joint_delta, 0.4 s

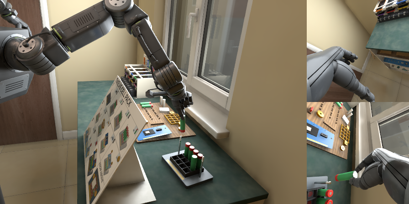R joints 135 38 99 103 -78 -69 -158, 225 -672 172, 4 -35 -94, 100 4 3, 6, tips 13 26 105, 13 52 106, 5 37 56, -8 35 50, -18 34 46. L joints -11 129 32 126 98 -57 59, 446 228 348, 0 0 -100, -100 0 0, 81, tips 13 10 103, 18 -89 104, 3 -90 105, -11 -90 102, -24 -88 86. Torso joints 702. Base. Camera -478 -746 500, 90 24 -38, 28 -96 6

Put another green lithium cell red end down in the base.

R579621402378427496580494t500508498i501492498m500500499r500500500l500500499 L499501500499499500500500 B500500500
